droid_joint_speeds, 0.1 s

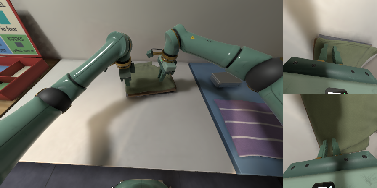R joints 101 23 -84 75 -126 103 -81, 626 -104 88, 7 12 -99, 98 18 9, 16. L joints 80 12 -53 83 108 -141 27, 598 74 81, 12 -2 -99, 98 16 12, 17. Torso joints 200. Base. Head 0 50. Camera 207 0 448, 64 0 -76, 0 -100 0

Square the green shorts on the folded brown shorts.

[-0.10, -0.10, -0.04, -0.13, 0.03, 0.02, -0.03, 0.86, -0.07, 0.00, -0.07, -0.06, 0.03, 0.10, -0.09, 0.85, -0.007, 0.000, 0.000, 0.00, 0.00, 0.00]
